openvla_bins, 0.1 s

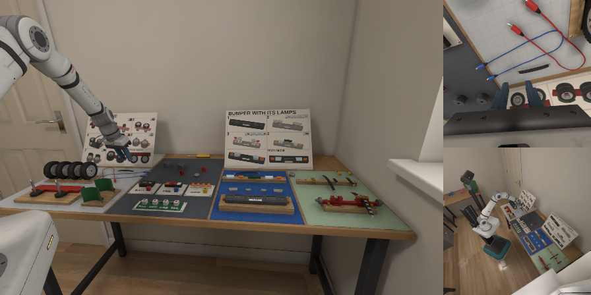R -453 51 963, 16 79 60, -94 -7 34, 32. Base. Camera 425, -4 -95 -32

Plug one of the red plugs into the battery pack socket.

127 128 126 129 149 138 74 128 128 128
